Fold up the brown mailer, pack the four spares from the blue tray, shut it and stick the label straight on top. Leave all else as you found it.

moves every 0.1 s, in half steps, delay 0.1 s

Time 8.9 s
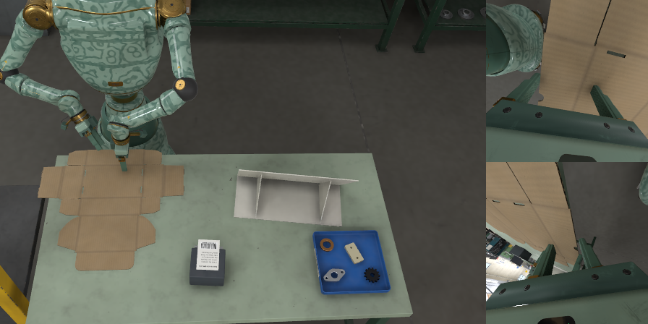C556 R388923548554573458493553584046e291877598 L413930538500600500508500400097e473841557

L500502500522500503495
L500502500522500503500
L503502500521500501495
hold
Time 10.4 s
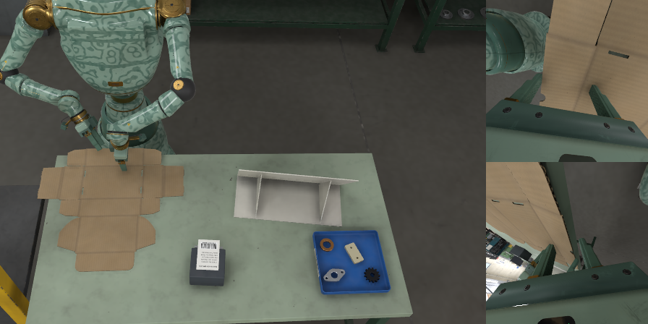C556 R388923548554573458493553584046e291877598 L413928537499599516508516402091e471841557

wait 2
R503502475
R504502456
R503502462
R501500482 L501506502506500501510
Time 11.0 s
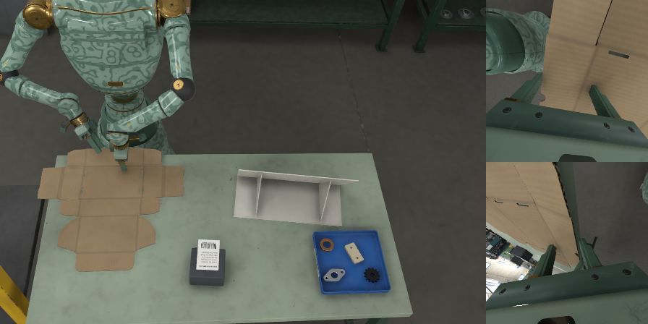C556 R389923543554573458493553584046e293877595 L413928537499599516508516402091e471841557

R501498489 L502506506506500501505
R503496488 L502506506
R502494483
R502488480500500500500
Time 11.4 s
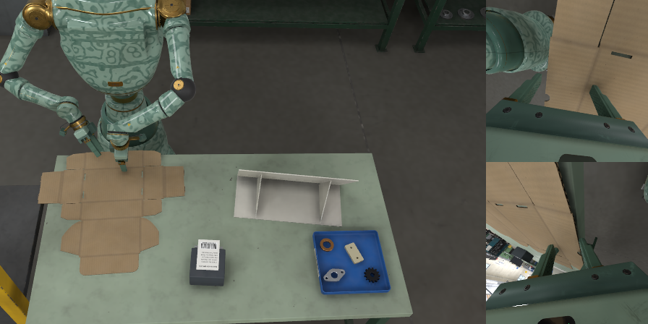C556 R389924540554574459493553585047e293877593 L413928537498599515509515402094e471841557

R503478478502504506500 L501508507502502499500
R505468473507508512497 L500510510497502500500
R507472469519510518500 L500512510496502501500
R504486469534510524492 L501512507494500499500
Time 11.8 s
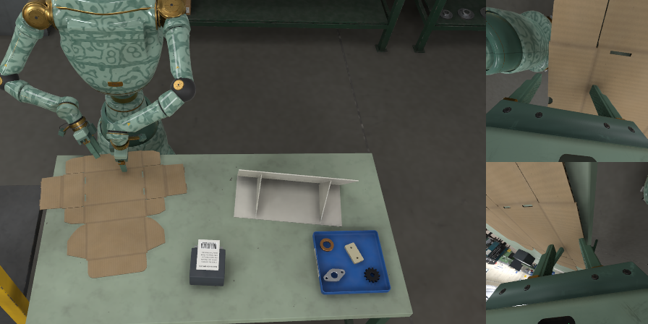C556 R389920535549577459493550586044e296876588 L413928537499599513508513401094e472841557

R504492469544510527500 L501512507492500499500
R502496473545506525484 L501510507493500501500
R502498480543504525500
R503500490537502522492
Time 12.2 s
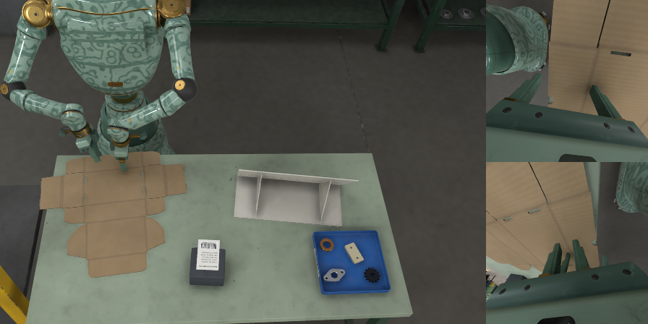C556 R390918529531593482492522597020e308873572 L413929537499600504508504400093e473841557

R501500502525502513500
R499500508514500505488
R499500508506500501500
L499500506
